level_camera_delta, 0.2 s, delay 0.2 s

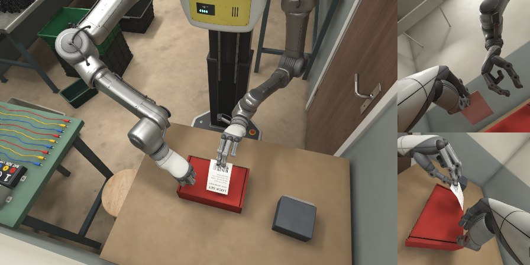R -113 815 338, -2 100 2, 81 2 -58, 22, tips 15 32 134, 25 69 136, 7 69 135, -11 43 71. L 22 772 365, -30 46 -84, 16 89 43, 0, tips 17 -42 133, 25 -55 135, 7 -55 135, -11 -47 60. Base. Camera 1808, -6 84 53, 100 7 0

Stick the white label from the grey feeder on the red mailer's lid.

R500500500500500500501t500500500i500501499m500500501r500500500 L476514505500500500500t498492497i499504498m499504498r500501500 B500500500
